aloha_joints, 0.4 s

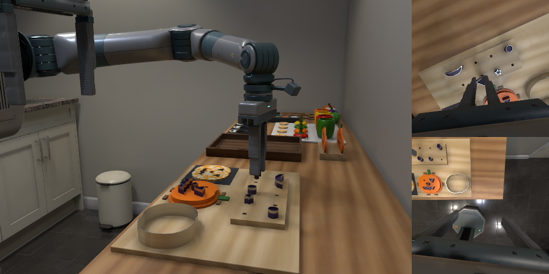R joints 123 33 -101 112 -62 88 -104, 507 -128 303, 0 0 -100, 0 -100 0, 128. L joints 97 34 -105 76 -82 81 35, 723 261 90, 0 1 -100, -11 -99 -1, 23. Torso joints 696. Base. Camera 935 -532 352, -39 89 -22, 92 40 -1
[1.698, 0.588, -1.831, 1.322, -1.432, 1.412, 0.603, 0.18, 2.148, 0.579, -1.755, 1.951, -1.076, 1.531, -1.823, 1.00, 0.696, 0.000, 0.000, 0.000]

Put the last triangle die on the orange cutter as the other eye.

[1.693, 0.670, -1.795, 1.543, -1.474, 1.428, -0.084, 0.00, 2.148, 0.579, -1.755, 1.951, -1.077, 1.531, -1.823, 1.00, 0.696, 0.000, 0.000, 0.000]
